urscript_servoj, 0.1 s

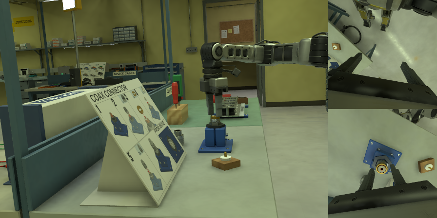R joints 100 98 -94 114 91 -95 17, 312 -459 126, 0 0 -100, 0 100 0, 45. L joints 152 41 -98 115 -34 100 -104, 246 133 379, 0 0 -100, 0 100 0, 110. Torso joints 418. Camera 955 638 347, -38 -91 -15, -92 39 -7
servoj([1.7438, 1.7030, -1.6472, 1.9852, 1.5882, -1.6666, 0.2884]) # right
rq_move(151) # right
servoj([2.6449, 0.7142, -1.7115, 2.0026, -0.5974, 1.7494, -1.8176]) # left
rq_move(0) # left
set_torso([0.418])

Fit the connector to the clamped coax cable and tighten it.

servoj([1.7608, 1.6557, -1.6072, 2.0041, 1.6202, -1.7162, 0.3564]) # right
rq_move(140) # right
